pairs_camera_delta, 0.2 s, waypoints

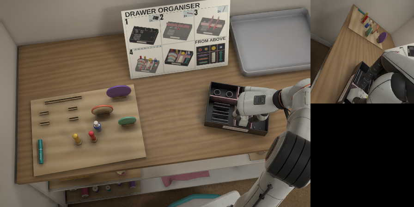R 339 57 1399, 3 33 94, -99 -15 8, 12, tips 22 43 176, 22 89 178, 10 64 89, -14 61 79, -31 60 72. Base. Camera 1391, -1 -41 -91

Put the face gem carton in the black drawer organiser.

position x=+1 y=+2 z=+7 rotation rx=+0.1 ry=+0.0 rz=+0.0 grip=-12 thumb thumb_x=+0 thumb_y=+8 thumb_z=-2 index index_x=+1 index_y=-9 index_z=-2 middle middle_x=+0 middle_y=-1 middle_z=+1 ring ring_x=-1 ring_y=+0 ring_z=+0 little little_x=+1 little_y=-1 little_z=+1 | base forward=+1 left=-1 turn_left=+0.0
